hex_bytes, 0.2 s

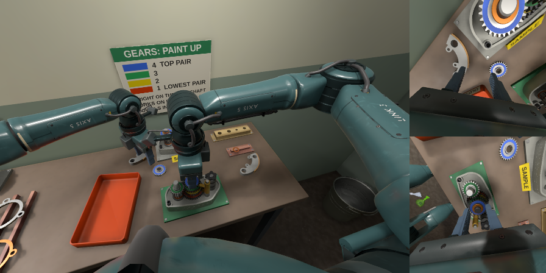R -34 387 252, 0 100 0, -13 0 99, 35. L -201 446 372, 0 100 0, 77 0 -64, 56. Base. Camera 493, 0 69 72, 100 0 0

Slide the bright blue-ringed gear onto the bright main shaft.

797865717800800800AEA8008008008008008007E8800800800
